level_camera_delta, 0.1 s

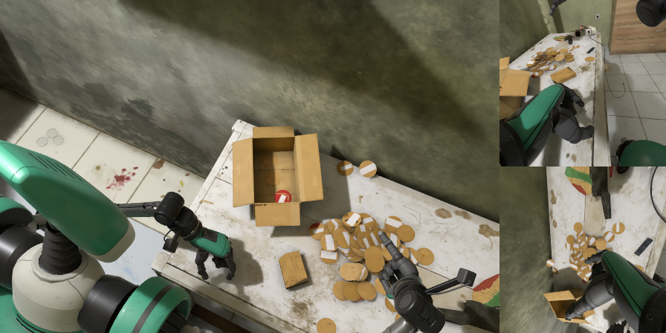R 278 1036 367, -29 29 91, 44 89 -15, 72, tips 15 -12 123, 15 106 124, 6 44 74, -10 40 66, -21 39 60. L -109 1239 373, 0 87 -49, -100 2 4, 28, tips 15 -17 124, 15 -76 125, 6 -44 74, -10 -40 66, -22 -39 60. Camera 1868, -2 88 48, 100 2 0

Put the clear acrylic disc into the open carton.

R500501500500500500499t500500500i500500500m500500500r500500500l500500500 L500502500500500500501t500500500m500500500r500500500l500500500
